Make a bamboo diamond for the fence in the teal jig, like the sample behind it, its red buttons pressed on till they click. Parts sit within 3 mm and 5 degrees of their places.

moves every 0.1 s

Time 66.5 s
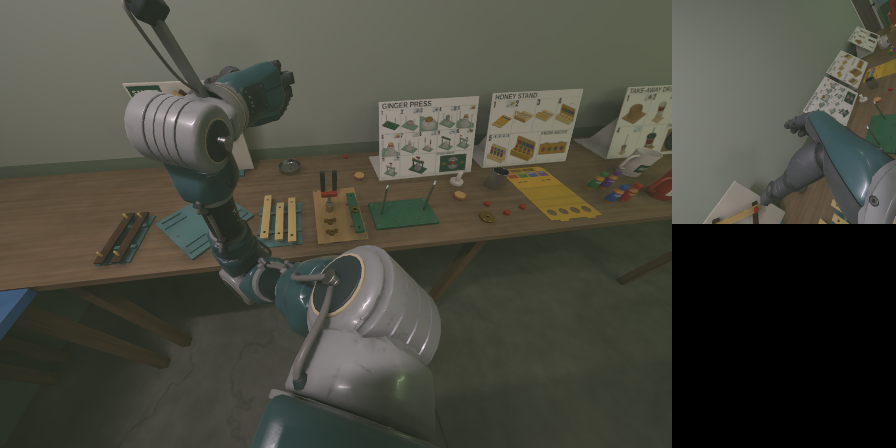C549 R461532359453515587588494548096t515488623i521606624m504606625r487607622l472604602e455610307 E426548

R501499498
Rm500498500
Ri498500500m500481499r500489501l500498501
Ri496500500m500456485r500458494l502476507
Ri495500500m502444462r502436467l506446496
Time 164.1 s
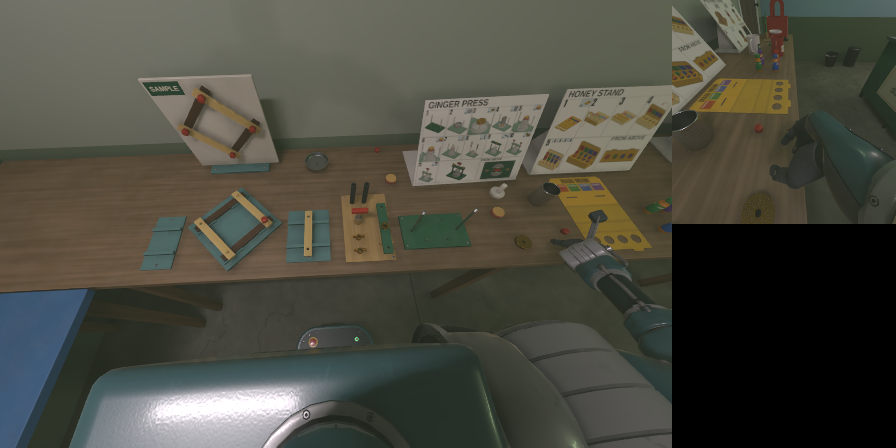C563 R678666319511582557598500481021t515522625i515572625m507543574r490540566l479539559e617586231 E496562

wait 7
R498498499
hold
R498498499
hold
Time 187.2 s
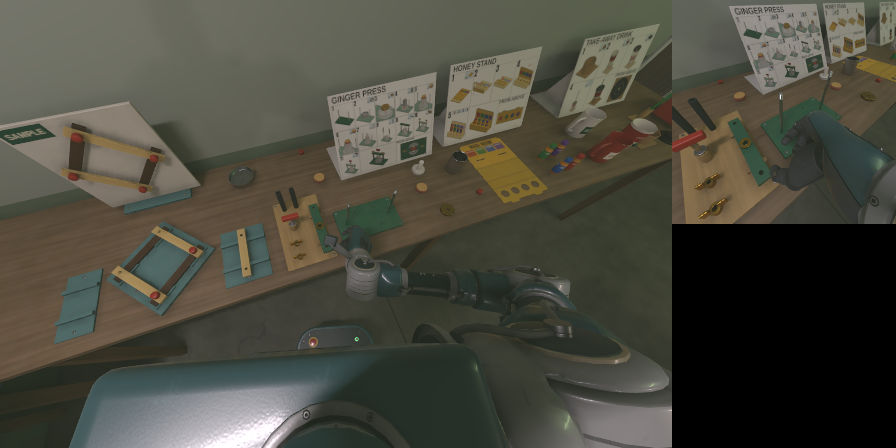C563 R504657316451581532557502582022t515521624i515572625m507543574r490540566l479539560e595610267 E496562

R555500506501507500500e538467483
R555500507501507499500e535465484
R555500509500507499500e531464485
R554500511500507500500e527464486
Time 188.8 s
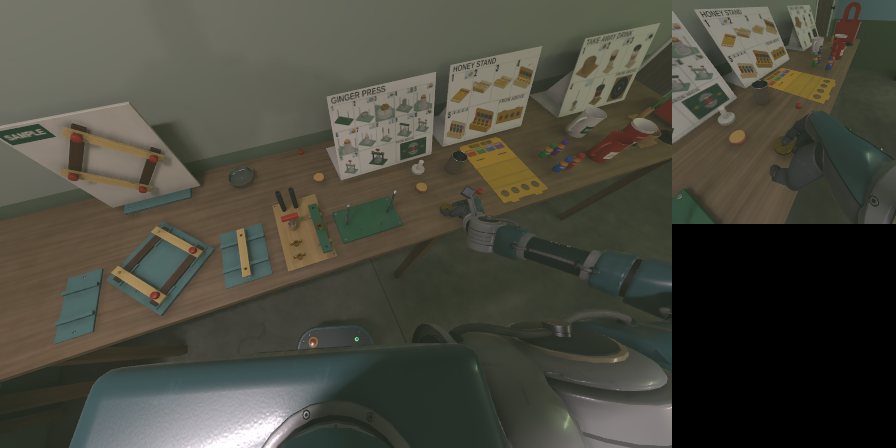C563 R593658346468581550585501553022t515521624i515572625m507543574r490540566l479539560e621570252 E496562

R551499521501508500500
R551499521500507500500e498501508
R551499520500507499500e498501508
R551499520501508499500e496506511
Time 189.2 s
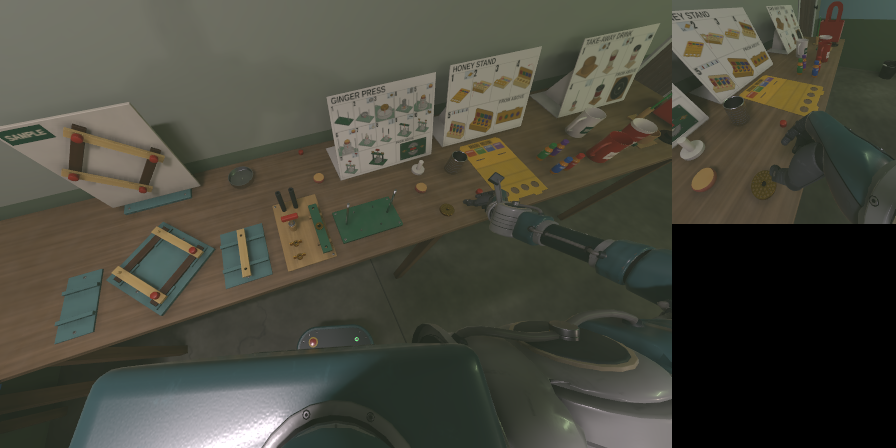C563 R615658356473580553590501544022t515521624i515572625m507543574r490540566l479539560e621571255 E496562

R550500519501508499500
R547502518500507500500
R542506516500506500500
R531511512500504499500
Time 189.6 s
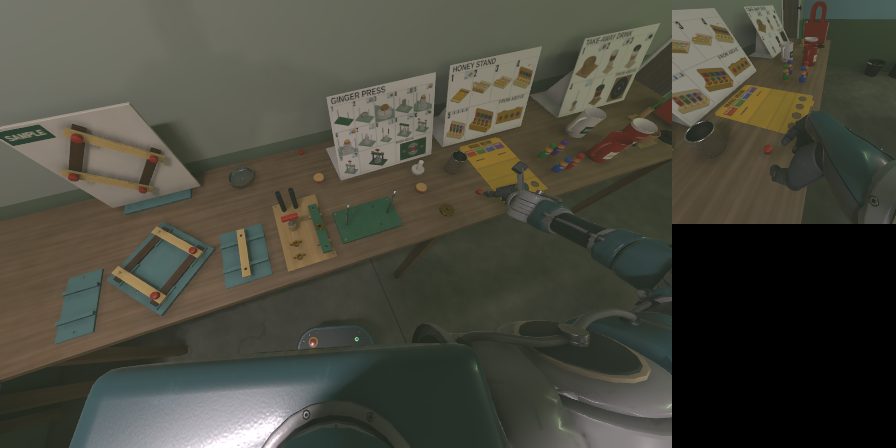C563 R635660364478580556594501535022t515521624i515572625m507543574r490540566l479539560e618575260 E496562

R521515508
R510515503500501499500
R503511500
R499505498
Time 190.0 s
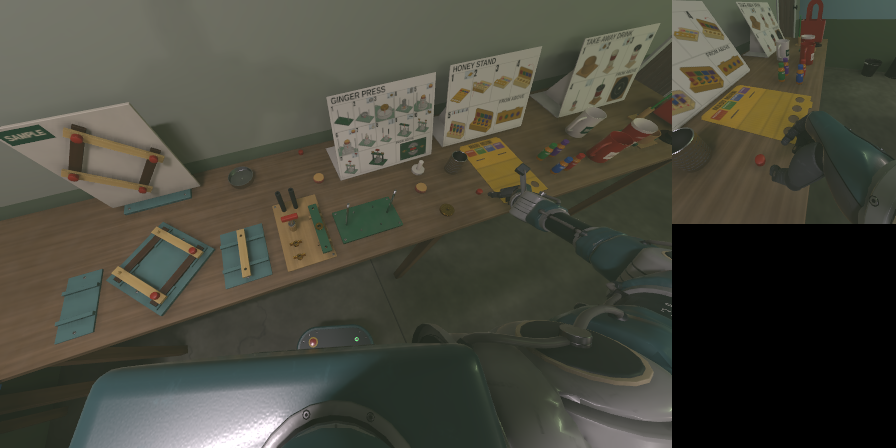C563 R641666367480580556594500534022t515521624i515572625m507543574r490540566l479539560e615581264 E496562

hold
hold
R499499499
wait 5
R498498498
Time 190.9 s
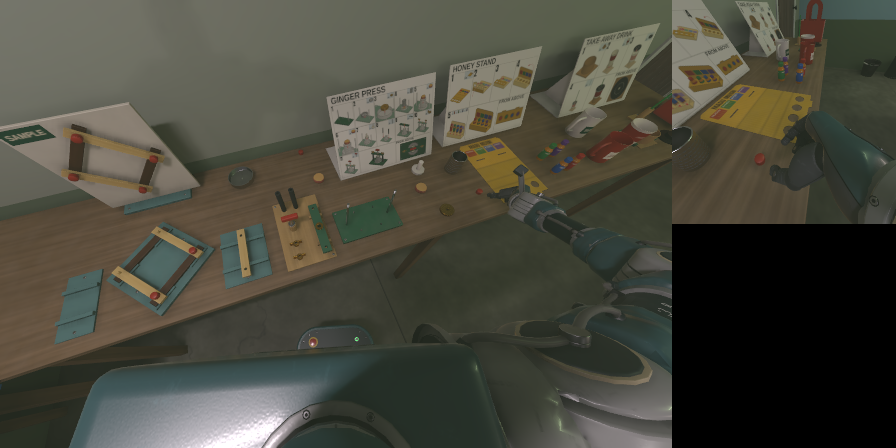C563 R641667367480580556594500534022t515521624i515572625m507543574r490540566l479539560e615582264 E496562

hold
R498498499
hold
hold
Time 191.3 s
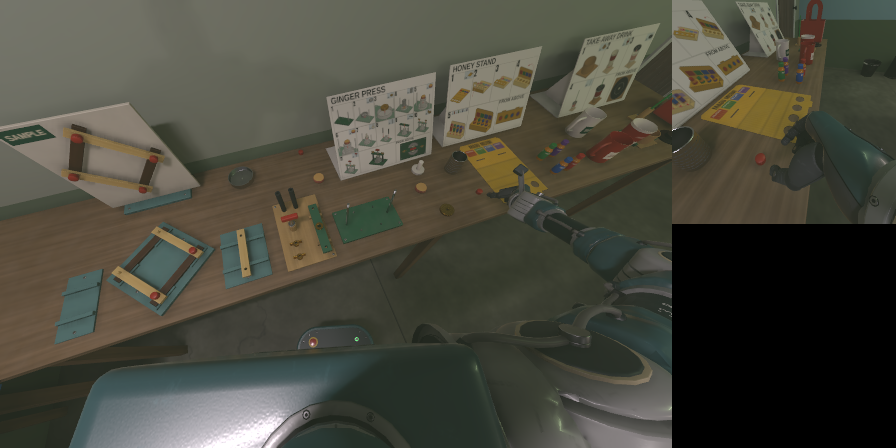C563 R640667367480580556594500534022t515521624i515572625m507543574r490540566l479539560e615581264 E496562

R497503505
R495508513
R492513520501500501500
R492515523
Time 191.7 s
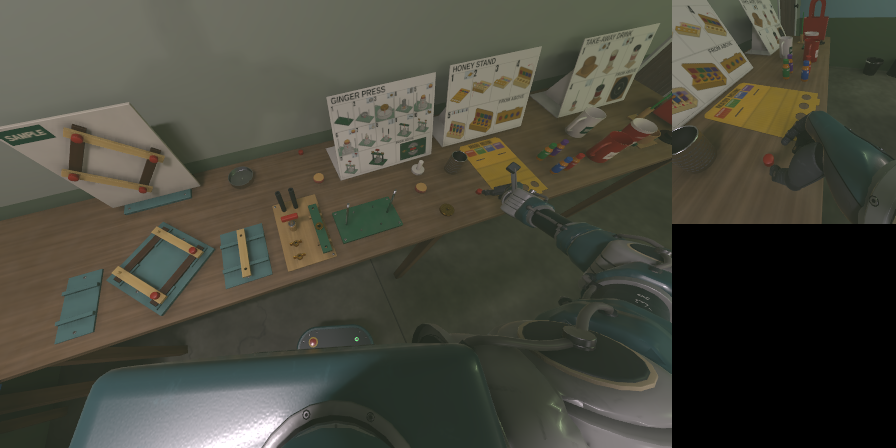C563 R638671374479580557594501534022t515521624i515572625m507543574r490540566l479539560e611585269 E496562

R493518519
R495518513
R497516505
R498512500
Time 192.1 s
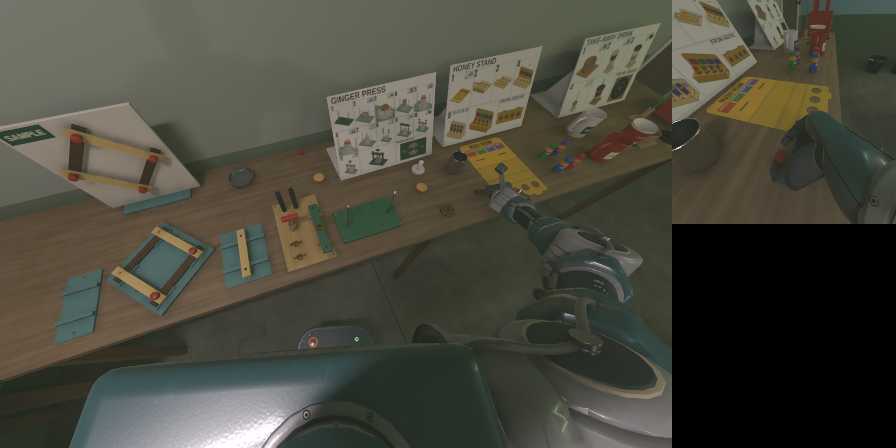C563 R637678379479579557594501534022t515521624i515572625m507543574r490540566l479539560e602593277 E496562

R498506497
hold
hold
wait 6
Rt499504500i500496500
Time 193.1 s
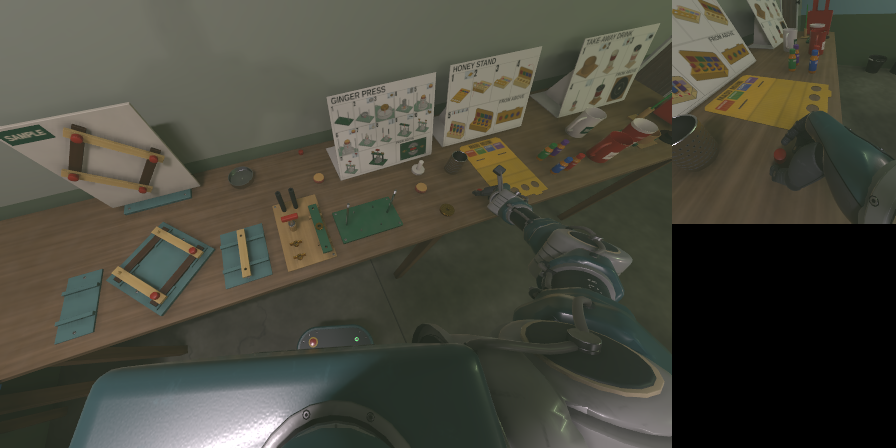C563 R637679379479579557594500533022t515521624i515572625m507543574r490540566l479539560e601594278 E496562

hold
Rt500504500
Rt500503500i500496500
Rt500503500i500496500
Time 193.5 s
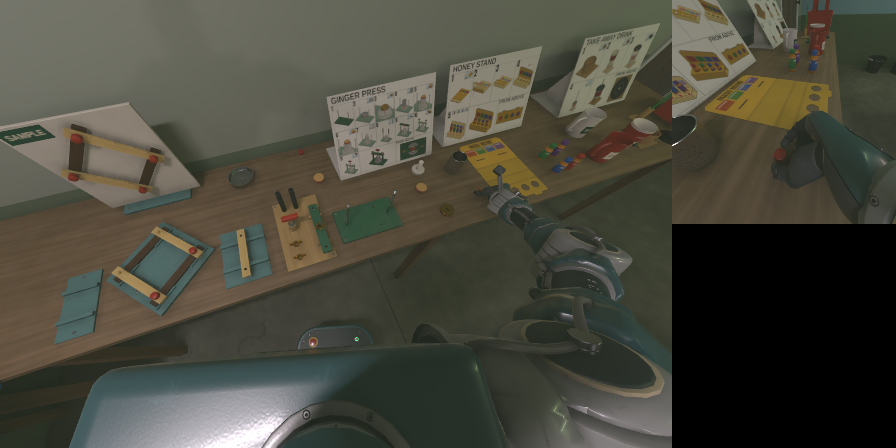C563 R637679379479579557594500533015t515526624i515568625m507543574r490540566l479539560e601594278 E496562

Rt500503500
Rt500504500i500496500
Ri500496500
Rt500504500i500496500
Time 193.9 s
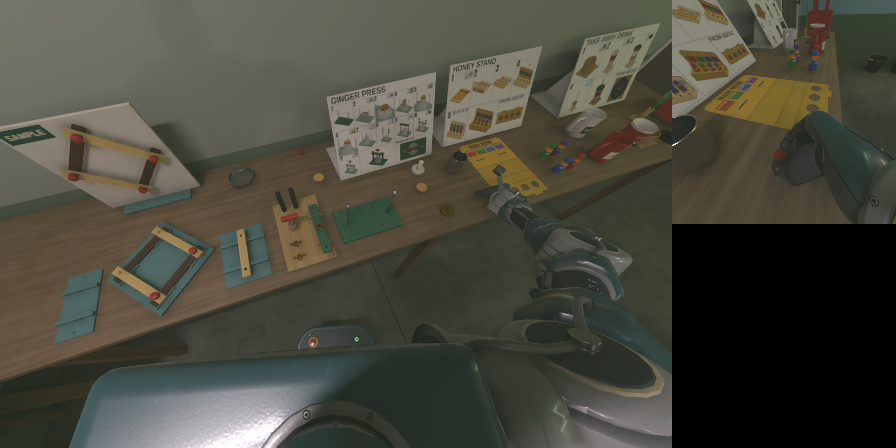C563 R637679379479579557594500533009t515530624i515564625m507543574r490540566l479539560e601594278 E496562

Rt500503500i500496500
Rt500500499i500499500
Rt501504499i501495499m500500499r500500499l500500499
Rt501505498i501494498m500500497r500500497l501500497
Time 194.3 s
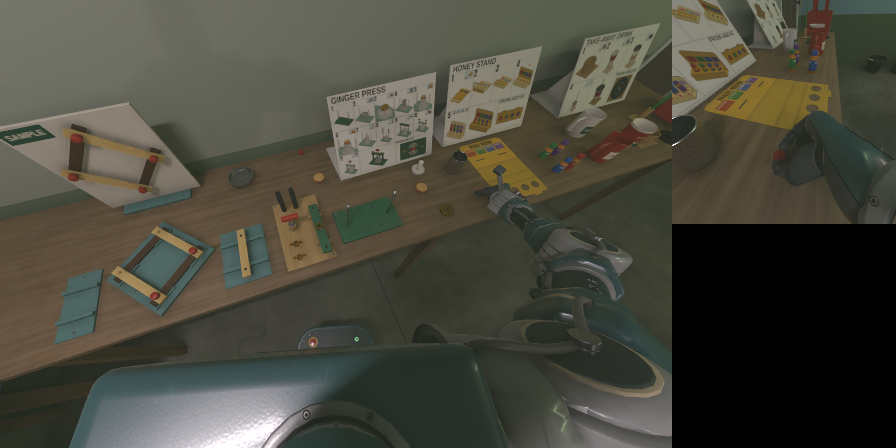C563 R637679379479579557594500533007t515530624i515562625m507543573r490540565l479539559e601594278 E496562

Rt500506499
Rt500506499i501494498m500500497r500500497
Rm500500497r500500497l500500497
Rm500500497
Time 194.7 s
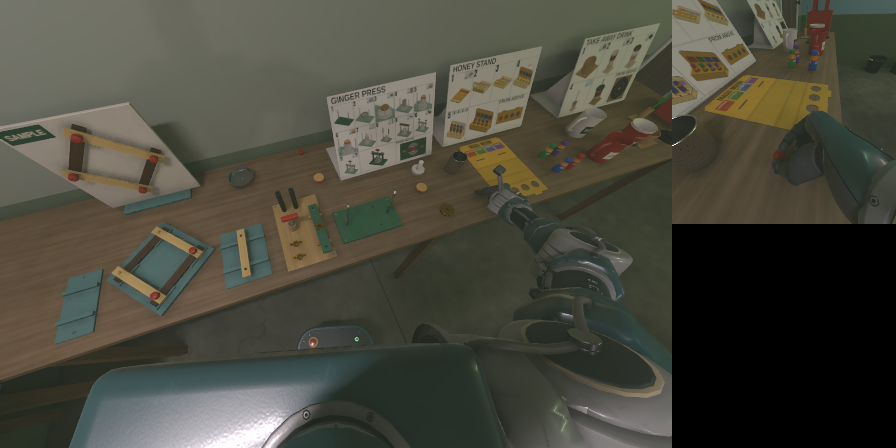C563 R637679379479579557594500533006t515531624i516561625m507544569r491540561l479539556e601594278 E496562

Rm500500497r500500497
Rt500504499i500498499m500500497r499501498l500501499
Rm500500499
R498494498r499501500
R498484498t500503499r500501501e511487497
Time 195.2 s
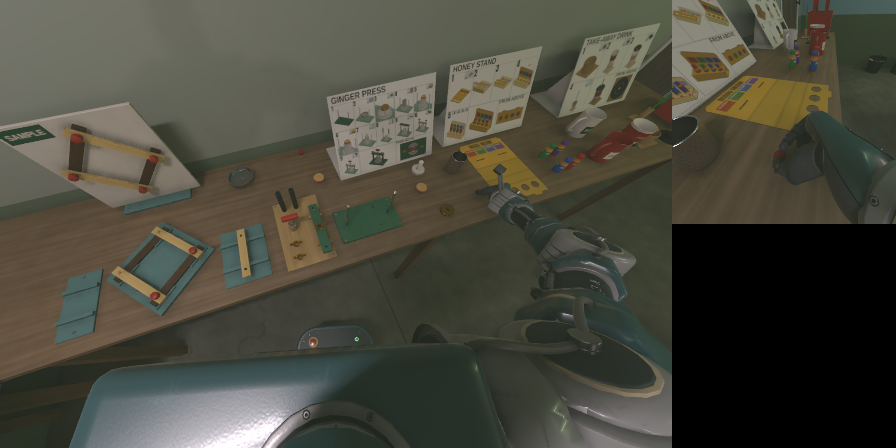C563 R637678378479579557594500533003t515533623i516560624m507544567r490541559l479540554e601594278 E496562

R499471498500501500500i500497500m500500501l500500501
R499461498500502500500
R495454496500502500500t499498501i499503501m499500507r500499506l500499505
R490449494500503500500t499501501i500498501
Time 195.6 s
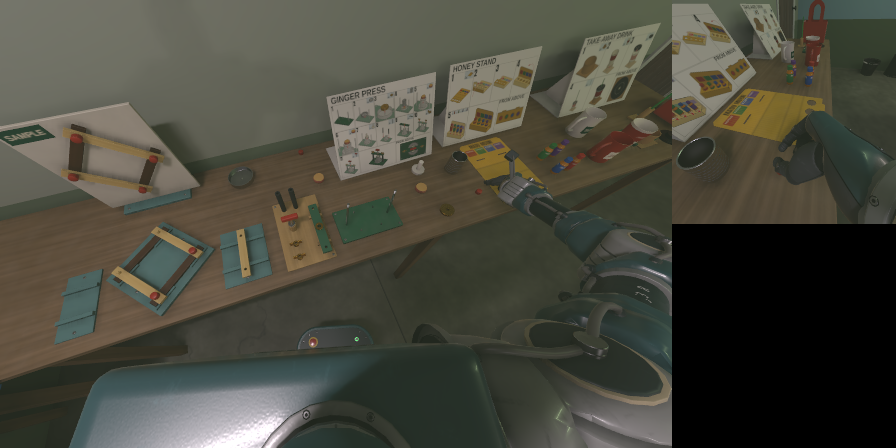C563 R636662378481580557595500531003t515533624i516560625m506543571r490540563l478539557e610583272 E496562

R482449491500504501500
R471455488500504501500t500504500e516473483
R460465484500504501500t500504500i500495500m500500501e512478485
R464478485500503501500t500504500i500495500
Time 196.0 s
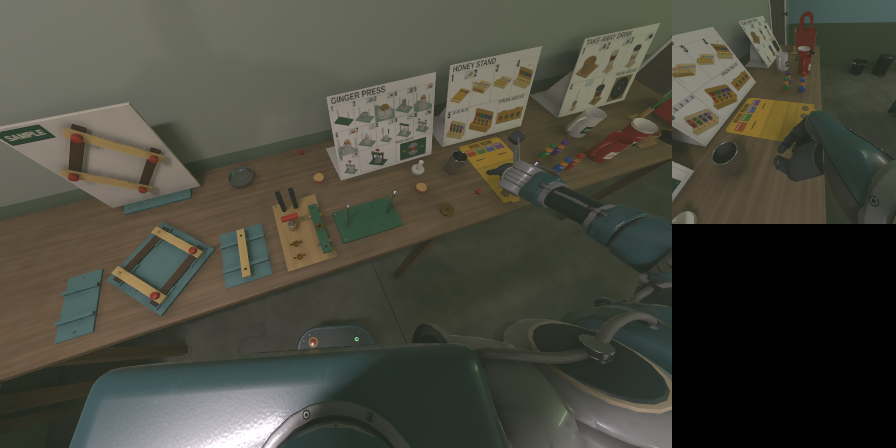C563 R624645373484580558597501525000t515537624i516556626m506543574r490540566l478539559e618572264 E496562

R480492491t500503501i501494500
R494499498t500504500
Rt500504500
Rt501504499i501496499
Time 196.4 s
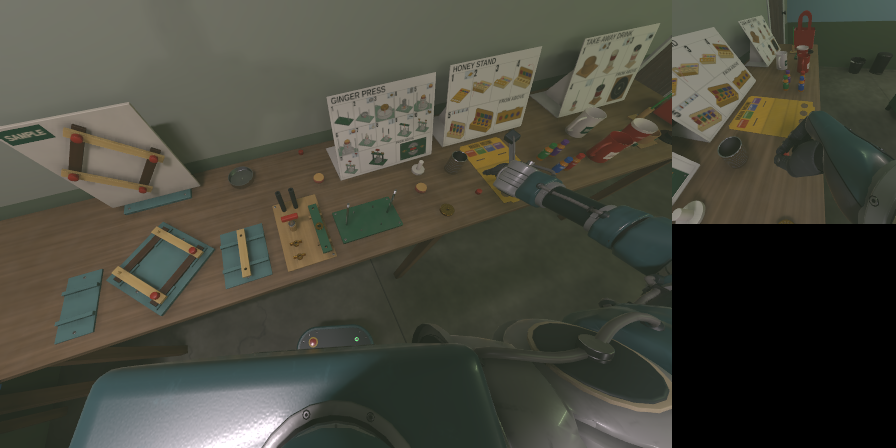C563 R622644372484580558597502524000t515539625i517551626m506543574r490540566l478539559e618571263 E496562

Rt501506498i501495498m500500497r500500498l501500499
Rr500500497l501501498
Rm500500497l501500497
R501502498500501500500t500504499i500496499l500500498
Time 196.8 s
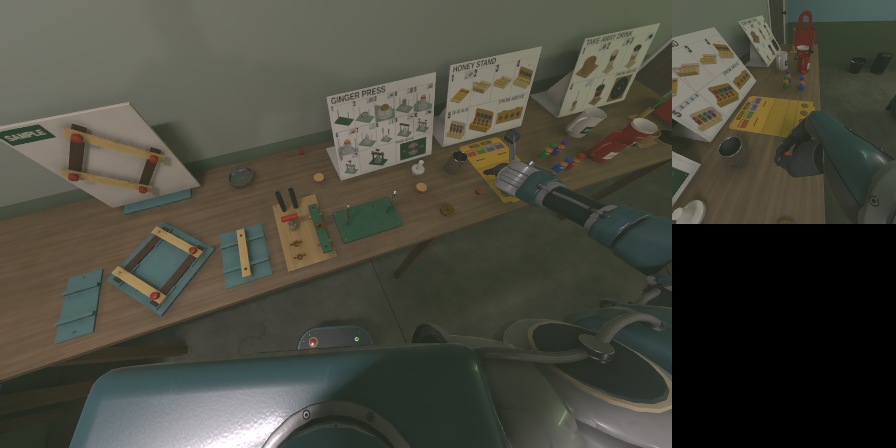C563 R622644372484580558597502525000t515540624i517551625m506544571r490540563l479539557e619570263 E496562

R505509498500502500500t500496500i499504501m501500500r500500501l500499500
R510516497499503499500t500486500i498515500m500500502r500500502l500500502
R514523496499505499500t500482500i498522500m500500503
R517528495499506499500r500500502l500500502
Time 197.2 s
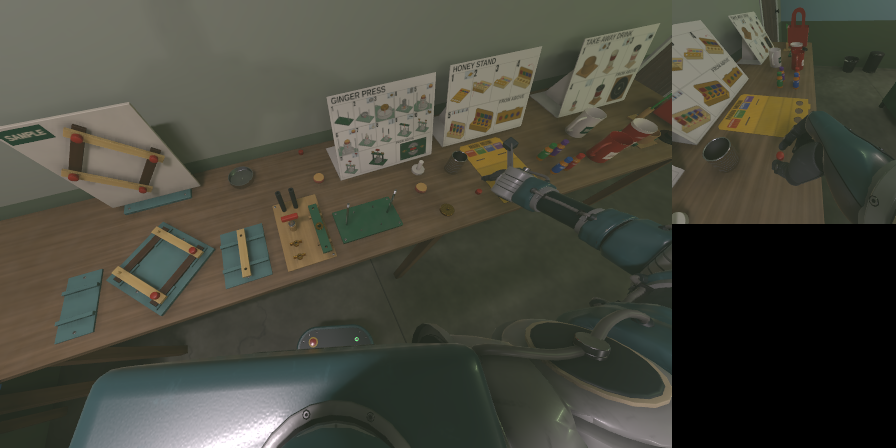C563 R627652371488580558598501519014t515527625i515567626m506543573r490540565l479539558e617573265 E496562

R519531494499507499500i500510499
R519530494499506499500
R516526495499506499500
R513520496499505499500
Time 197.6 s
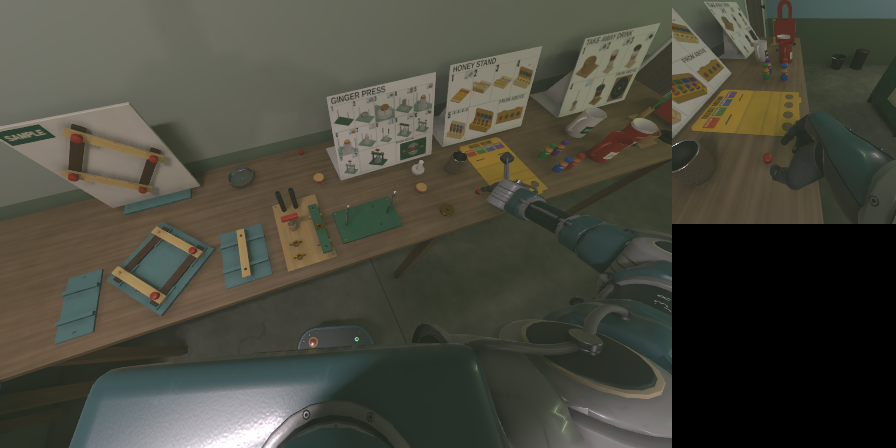C563 R635664369493581558599500511021t515522624i516572625m506543574r490540566l478539559e614581268 E496562

R509514497499504499500
R505509497
hold
hold
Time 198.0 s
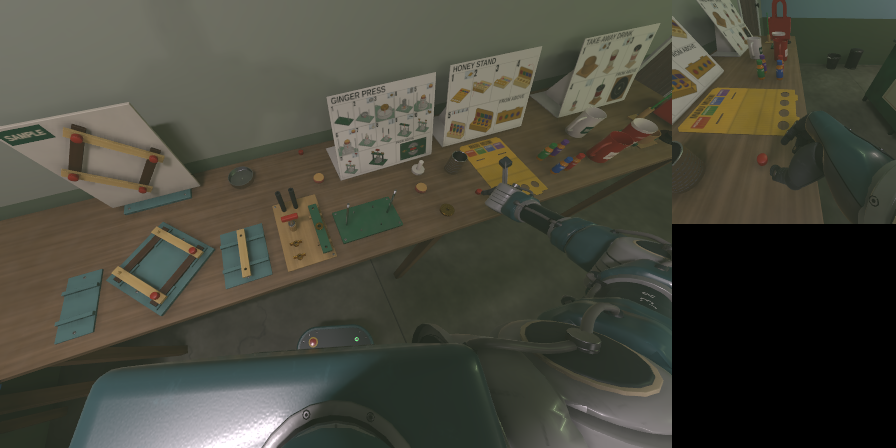C563 R637668369495582557600500508021t515522624i516572625m506543574r490540566l478539559e612584269 E496562

R500498499
hold
hold
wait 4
R499499500
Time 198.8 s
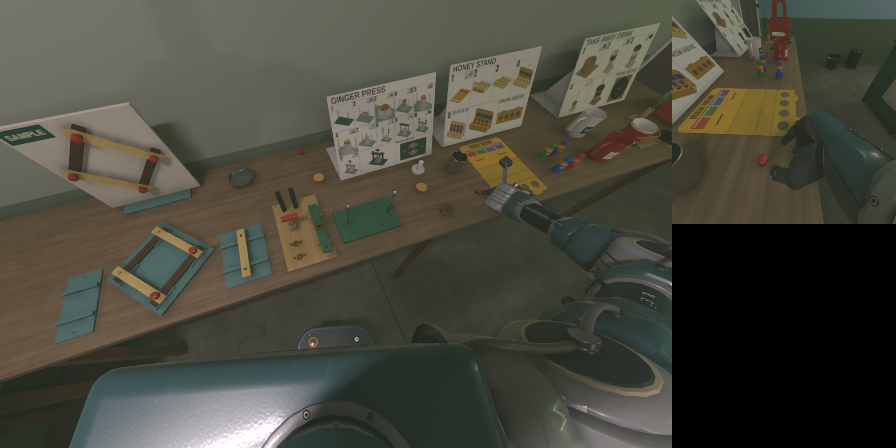C563 R637668369495582557600500508021t515522624i516572625m506543574r490540566l478539559e612584269 E496562

R500499500
hold
hold
hold
R498504504
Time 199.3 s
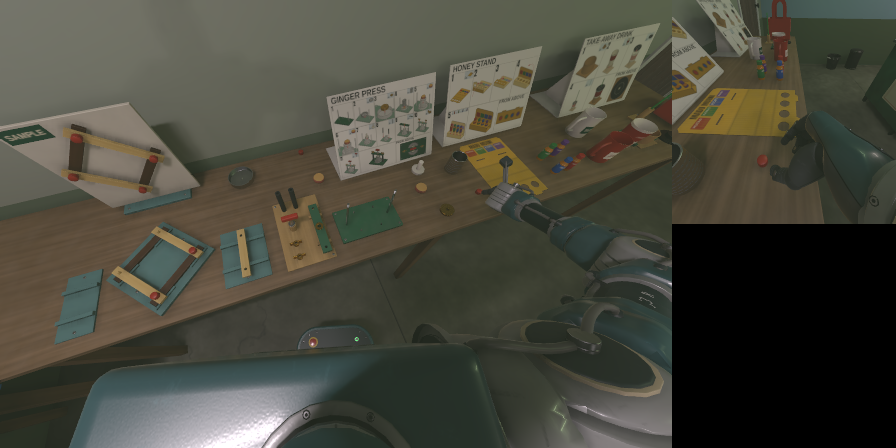C563 R637668369495582557600500508021t515522624i516572625m506543574r490540566l478539559e611584270 E496562

R498509511
R498514518e481515523
R499516520e476516527
R498517516
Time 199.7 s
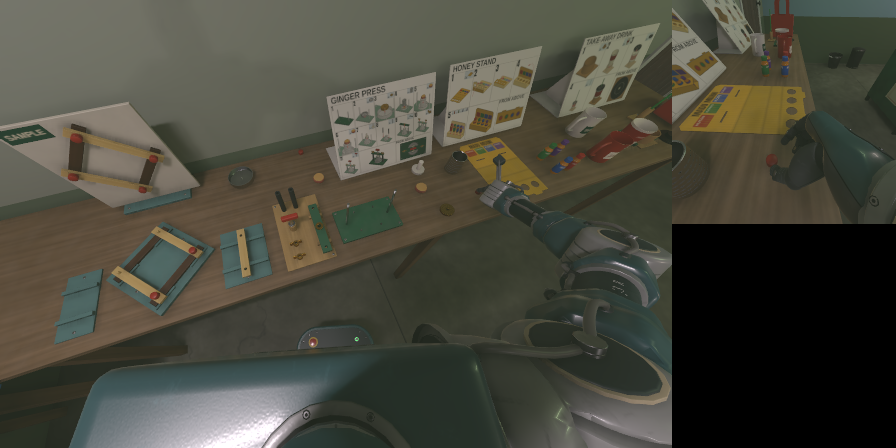C563 R637673376495582557600500508021t515522624i516572625m506543574r490540566l478539559e605589277 E496562

R498517509
R498515503
R499511500
R499505498
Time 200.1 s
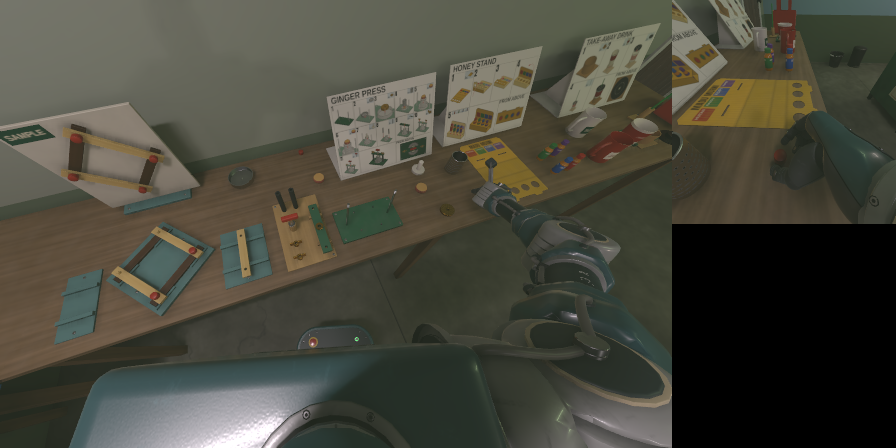C563 R637680379495582557600500508021t515522624i516572625m506543574r490540566l478539559e598594282 E496562

hold
hold
hold
Rt500506500i500496500
hold
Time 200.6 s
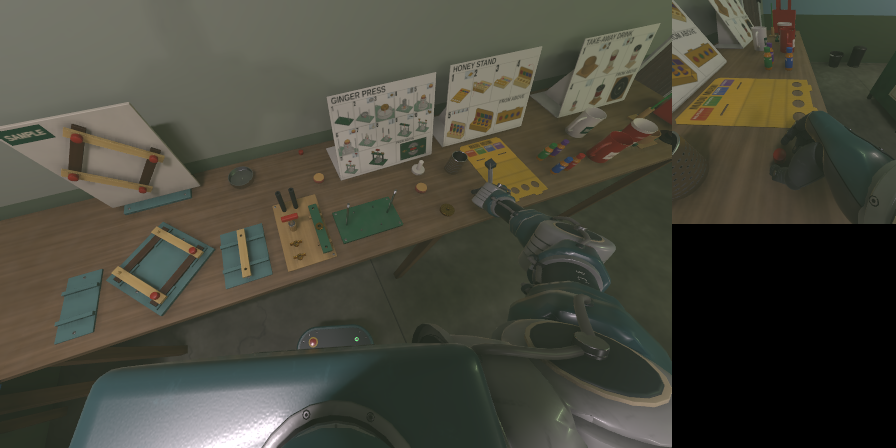C563 R637681379495582557600500508021t515522625i516572625m506543574r490540566l478539559e597595282 E496562

Ri500496500
Rt499505500i499496500
Rt499504500i499496500
Rt499505500i499495500
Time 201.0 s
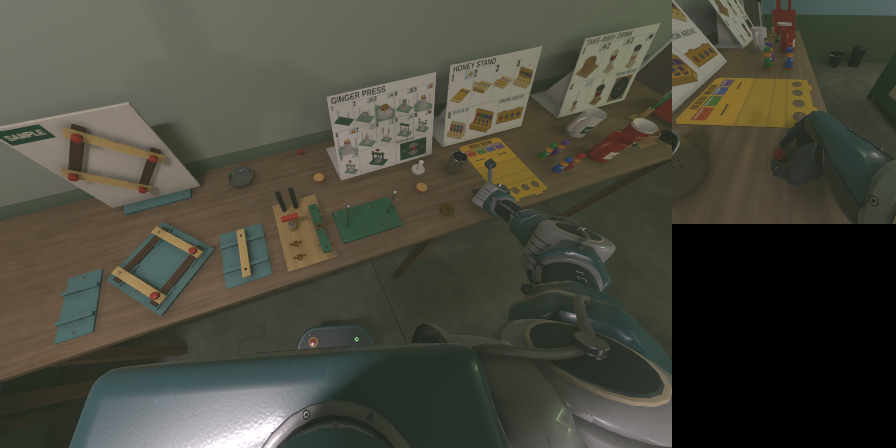C563 R637681379495582557600500508012t516529625i515567625m506543574r490540566l478539559e597595282 E496562

R499499498t499505500i500495500
Rt500505500i501495500
Rt500503499i501497499
Rt500508497i501493497m500500498r500501498l501501498
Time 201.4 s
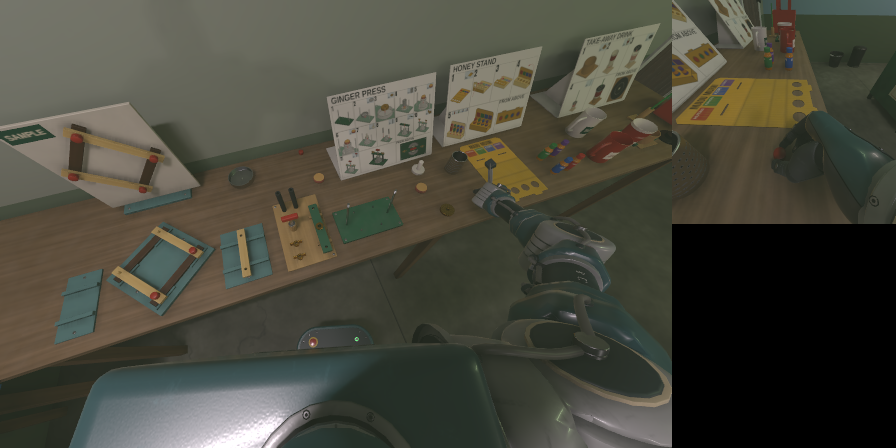C563 R637681379495582557600500508008t516531625i515564626m506543574r490540566l478539559e598595282 E496562

Rt500507498i501494498m500500497r500500497
Rt499506498i500495499l501500497
Rm500500497r500500497l500500498
Rm500500497l500500498
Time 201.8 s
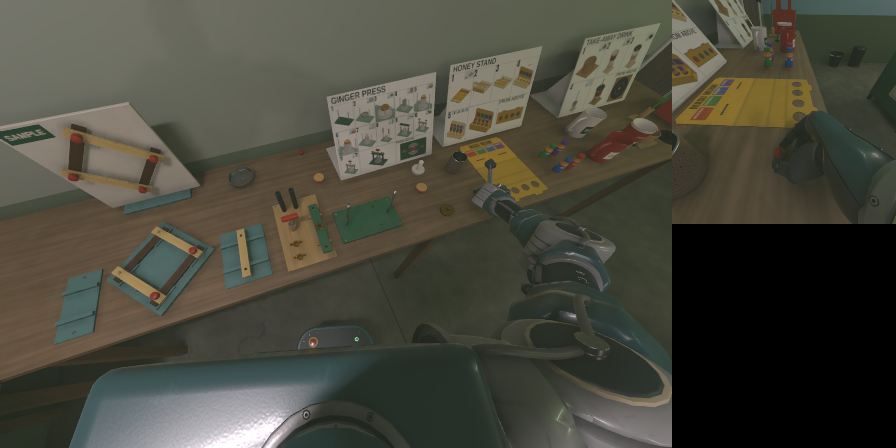C563 R637681379495582557600500508008t516531624i515564625m506544571r490540563l479539556e597595282 E496562

hold
hold
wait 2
R499493499
R499483499
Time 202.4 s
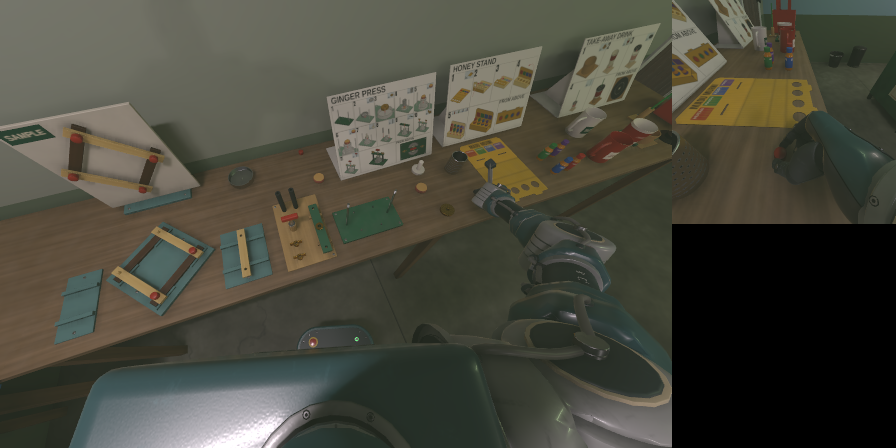C563 R637680379495582557600500508008t515531624i515564625m506544569r490540561l479540555e598594282 E496562

R499470498
R499461498
R497453497
R492448496500500501500t502505499r500501499e523470485
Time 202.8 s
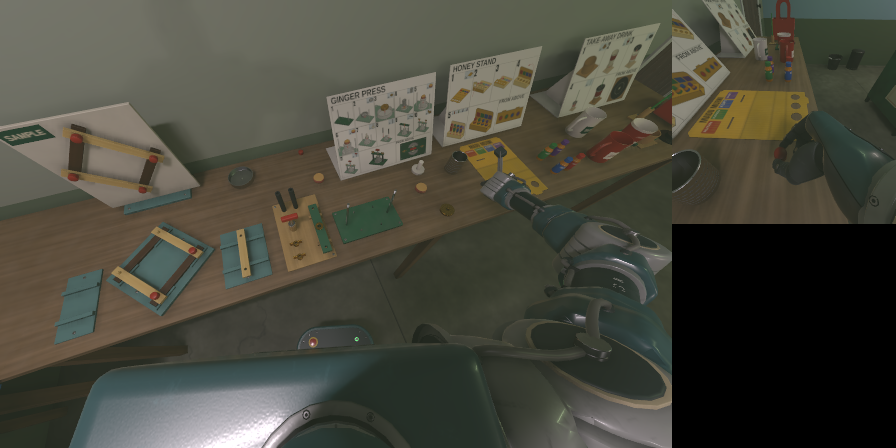C563 R637666378496582557600500508008t515531624i515564625m506544569r490540561l479540555e607586276 E496562

R484448493t502506499i501494499m500500499e522469484
R473454488500500501500l500501499
R462463483500500501500t500508498i501493498m500500498r500501498
R454472481i501492498m500501498l500501498
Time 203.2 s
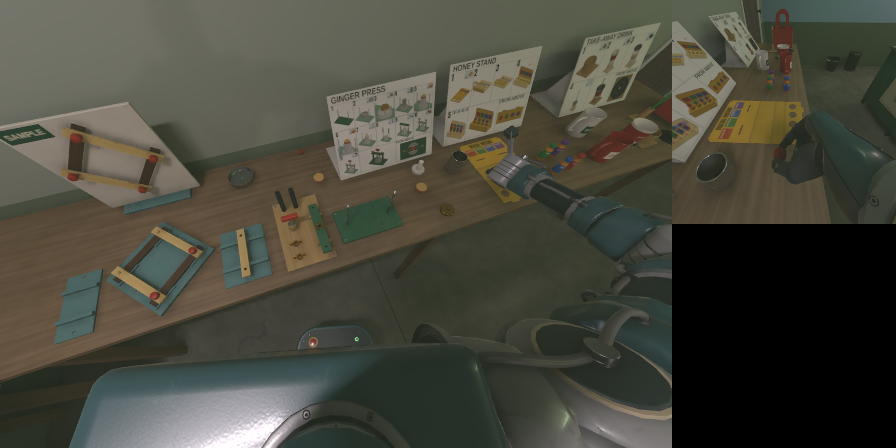C563 R627646374495582557600501508007t516531624i515564626m506544568r490541560l479540555e615574269 E496562

R450481479500500501500m500501498r499501498
R448485479m500500498
R449485478500500501500t501508498r500500499l500500499
R448486478e501496500
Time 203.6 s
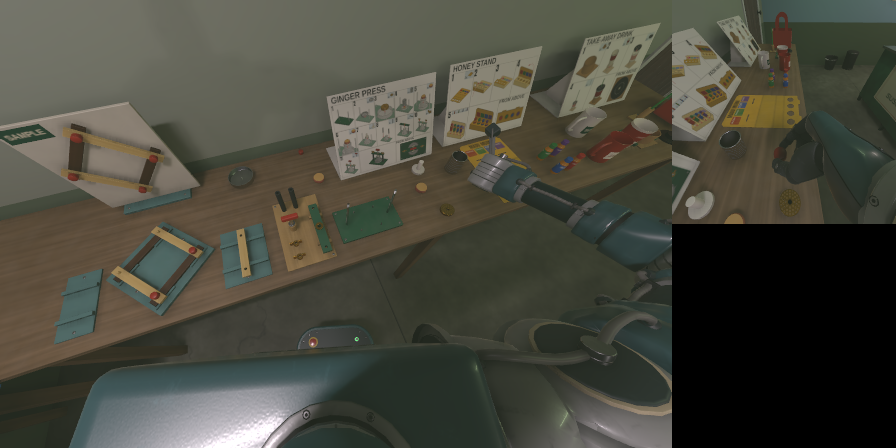C563 R607639365495582557600501507007t515532624i515564626m507544565r490542558l478541553e618572265 E496562

R448486478500500501500
R447486478
R447487478500500501500
R447487478
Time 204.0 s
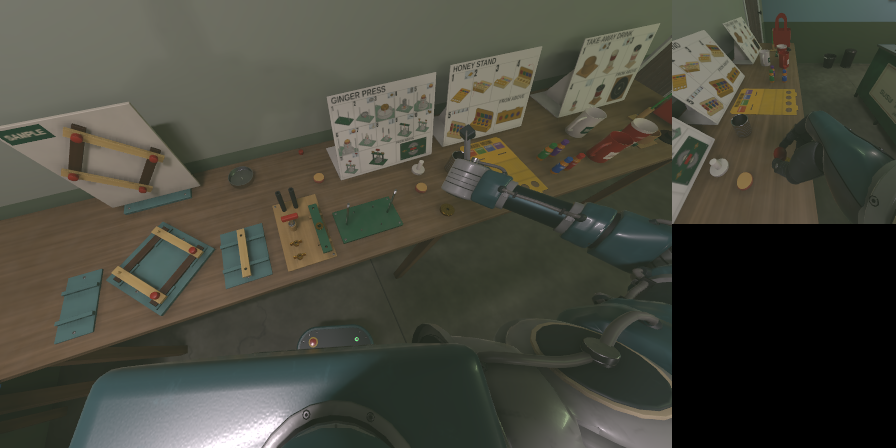C563 R587633356494582557600502507007t516532624i515564626m507544565r490542558l478541552e617572267 E496562

R451487479500500501500
R456488482
R463491485500500501500e491507514
R471493488
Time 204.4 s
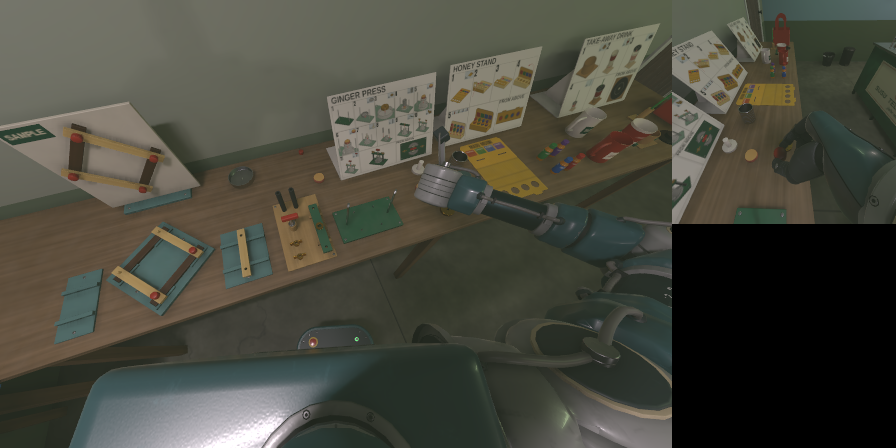C563 R569628348493582557600503507007t516532624i515564626m507544565r490542558l478541552e613577272 E496562

R481495492t501507498i501493498
Rt501505499i501495499m500500501
R497499498m500500502r500500501l501500501
Rt500505499r500499502l501500502
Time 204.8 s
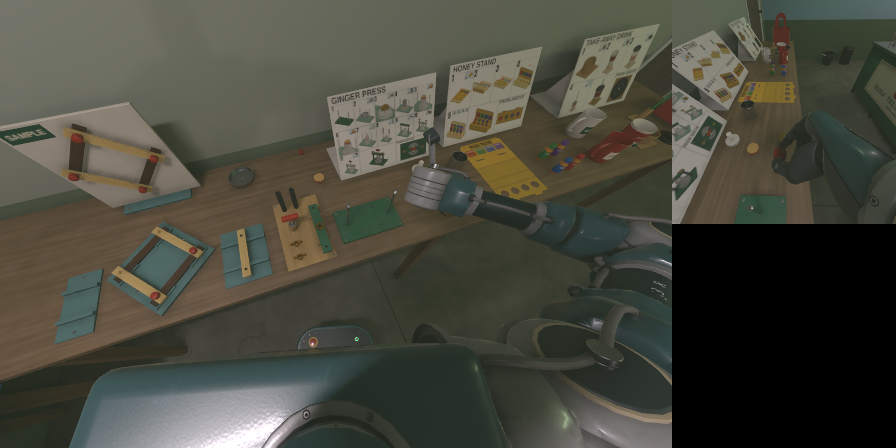C563 R565627346493582557600503507008t516531625i515564626m507544566r490542558l478541553e612578275 E496562

Rm500500502
hold
hold
R499500499
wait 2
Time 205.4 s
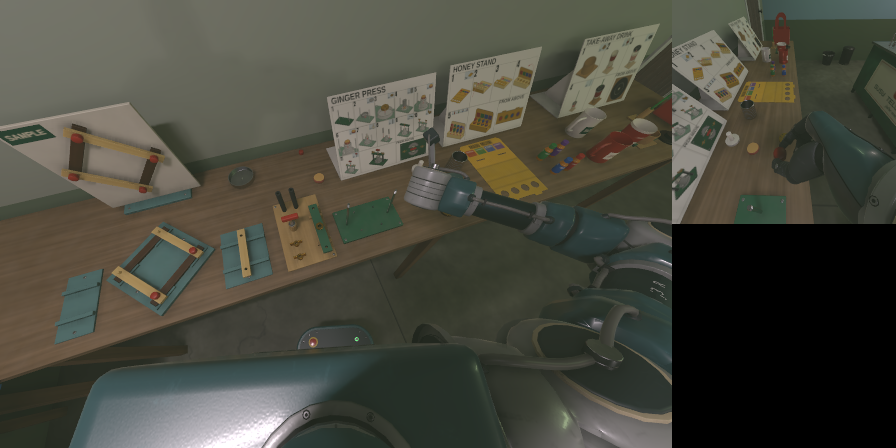C563 R565627346493582557600503507008t516531625i516564626m507544567r490541560l479541554e612578275 E496562

hold
B500500502
B500501508
B501502518
B501502529
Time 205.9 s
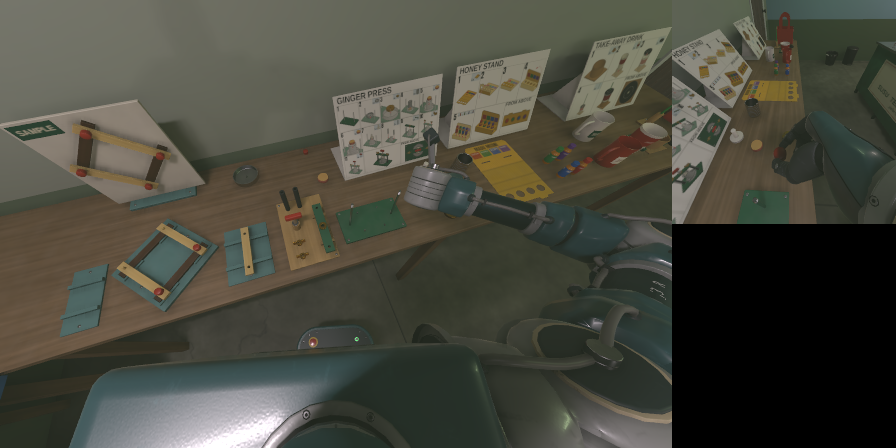C563 R565627346493582557600504508008t516531625i516564626m507544568r490541560l479541554e612578274 E496562

B501503538
B501504547
R499499499 B501505555
B501505562
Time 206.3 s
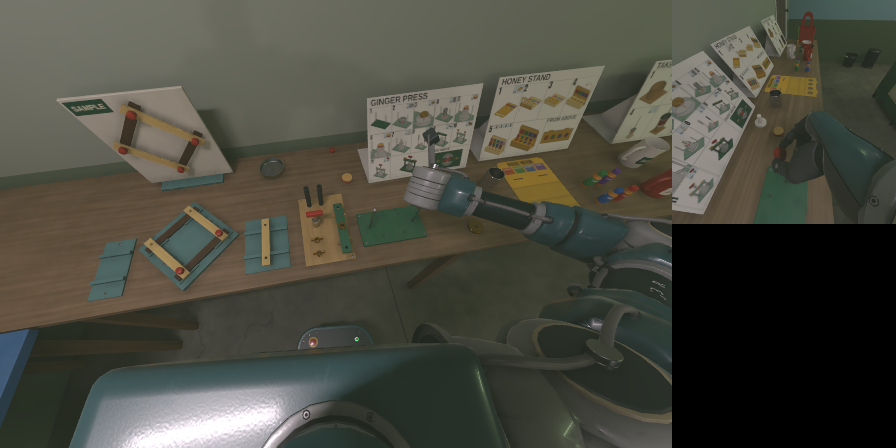C563 R565627346493582557600503507008t516531625i516564626m507544568r490541560l479541554e613578272 E496562

B502505568
B502506574
B502506579
B502507583
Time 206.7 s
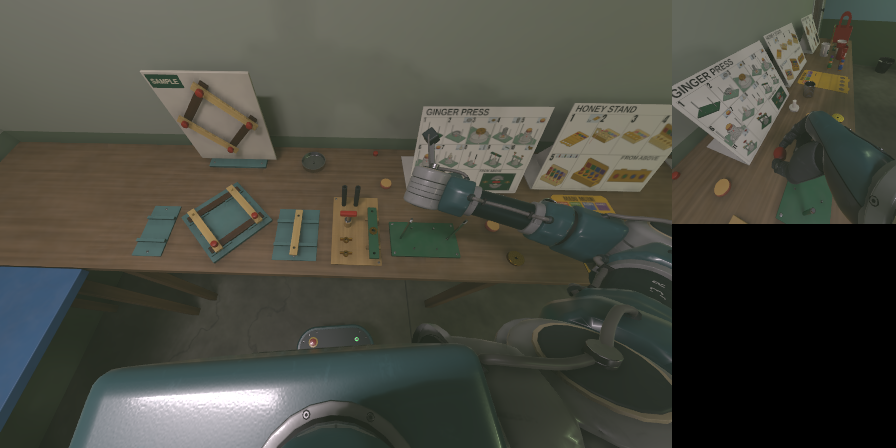C563 R565627346493582557600503507008t516531625i516564626m507544568r490541560l479541554e613578271 E496562

B502507585
B502507585
B502507585
B502507584
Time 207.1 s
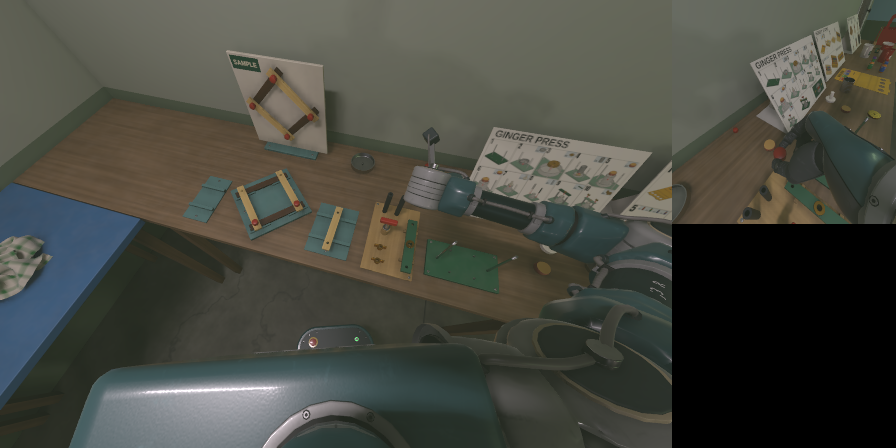C563 R565627346493582557600503507008t516531625i516564626m507544568r490541560l479541554e613578271 E496562

B502507582
B501506578
B501506574
B501505568
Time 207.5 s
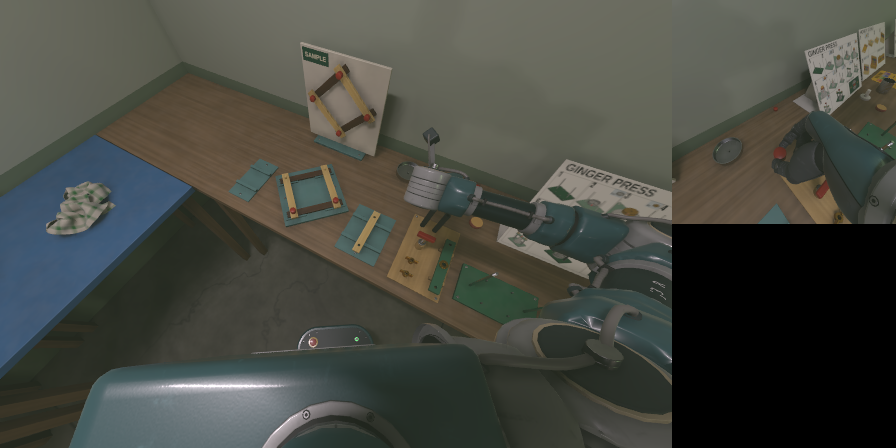C563 R565627346493582557600503507008t516531625i516564626m507544568r490541560l479541554e613578272 E496562

B502505561
B502504554
B502504546
B501503537
